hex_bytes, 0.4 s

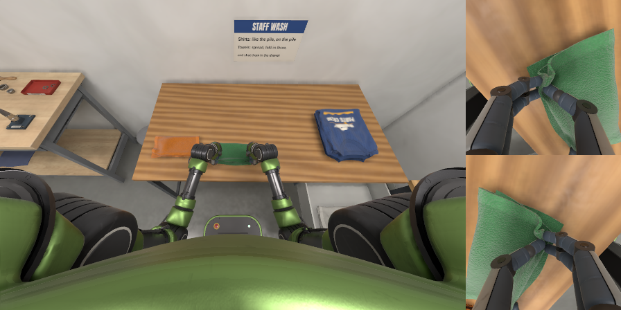R 108 811 384, 0 100 6, 50 5 -86, 0, tips 0 -6 142, 12 8 145, -12 8 145. L -96 811 384, 0 100 6, 51 -5 86, 1, tips 0 9 143, 12 -9 145, -12 -9 145. Base. Head 0 63. Camera 1663, 0 89 45, 100 0 0

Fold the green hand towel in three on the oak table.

7FE8387F3800800800DEC8006F38608008DD8468008DE8458077D37F5800800800DB480094A87A8006F8855800701855800800800800800
